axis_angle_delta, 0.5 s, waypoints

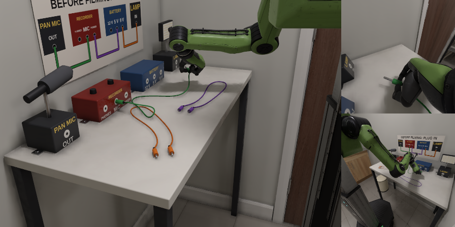R 347 -517 47, 34 -44 -83, -89 -45 -12, 2, tips 18 34 106, 18 58 107, 7 45 63, -10 43 56. Base. Camera 249 707 419, 13 -90 -41, -99 -13 -2

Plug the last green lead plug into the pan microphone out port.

position: 1.0 8.2 0.7; rotation: 0.44 -0.63 0.64 13.0; gripper: 0.0; thumb: 0.1 0.9 -0.3; index: 0.2 -0.9 -0.4; middle: 0.0 0.0 0.0; ring: 0.0 0.0 0.0
base: 0.0 0.0 0.0
